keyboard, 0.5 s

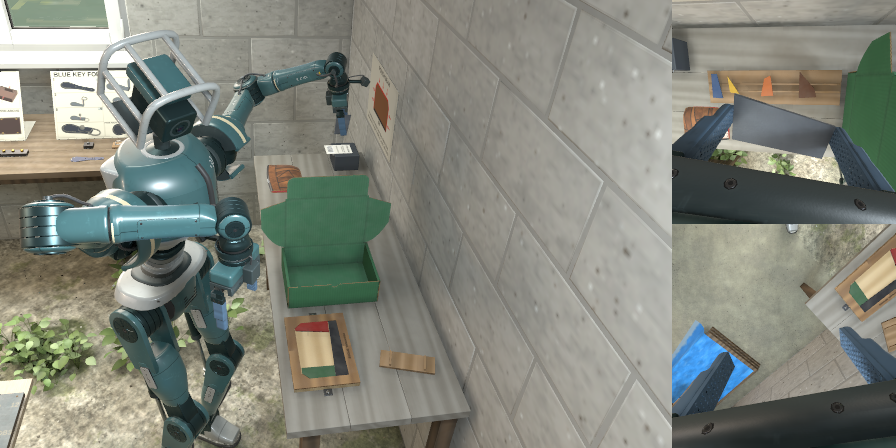R -149 816 830, 0 100 0, 37 0 93, 110. L 76 846 1721, 18 97 15, -3 16 -99, 100. Base. Camera 2064, 3 59 81, 100 -6 0

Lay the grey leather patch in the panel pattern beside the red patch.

L> x5 B 11 -16 -2.9
